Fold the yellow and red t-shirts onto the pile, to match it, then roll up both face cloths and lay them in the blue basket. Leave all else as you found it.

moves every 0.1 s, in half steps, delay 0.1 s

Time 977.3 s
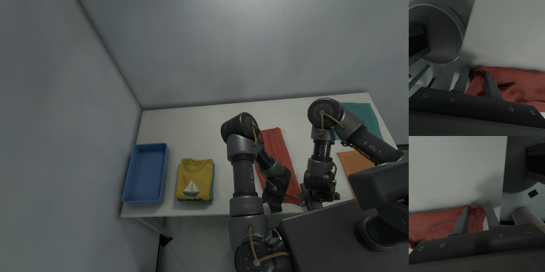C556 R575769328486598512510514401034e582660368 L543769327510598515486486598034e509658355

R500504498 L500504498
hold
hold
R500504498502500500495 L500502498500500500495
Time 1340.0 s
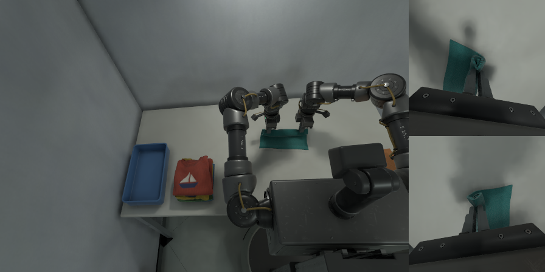C556 R594760418500600497497497400006e639663388 L552759420500600497503503600007e506662389

R499496504529500502500 L499496504530500498500
R501498504531500502500 L501496504530500498500
R501500504533498501495 L501498504532502497500
R500500502533498501500 L498500502534502497500
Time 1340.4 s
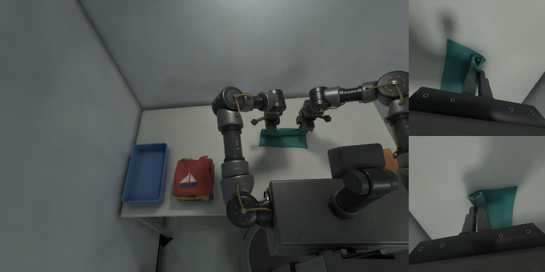C556 R594759419499598518497518402006e644660387 L552759421502598518503482598007e501660388

R500502500533500501500 L498502500534500497500
R502502498533500501500e494498499 L502504498534500495500e500498500
R501504496535498501500 L501504496534502495500
R501502496535498501500 L499504496534502497500
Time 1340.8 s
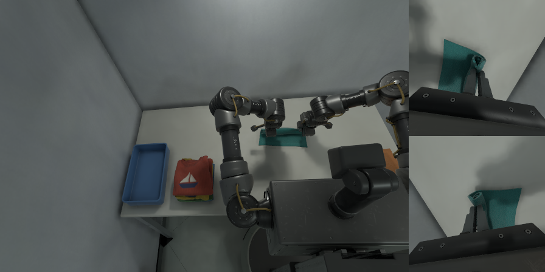C556 R593759419498592539497539408004e644660387 L551759422504592539502460592007e499660388

R499504494533498501500 L499504494532502497500
R499504496533500501500 L499504496532500497500
R501504496533500501500 L499504496532500497500
R501504494535498499500 L501504494534500497500
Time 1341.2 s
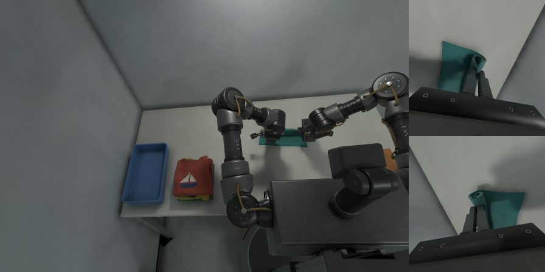C556 R594760418497581559497559419004e640662388 L551760421507581559502441581007e501662389

R500504492535498499500e421522502 L500504492533502499500e553534507
R498504492531498500500e410524499 L500504492530502498500e564536505
R497502496520500500500 L501502496520502498500e547524502
hold
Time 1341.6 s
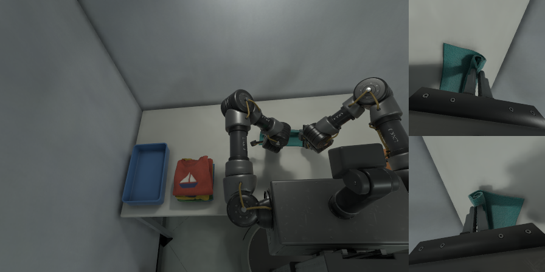C556 R594761417495566575498575434004e626666388 L551761419509566575502425566007e511667390

hold
hold
hold
hold
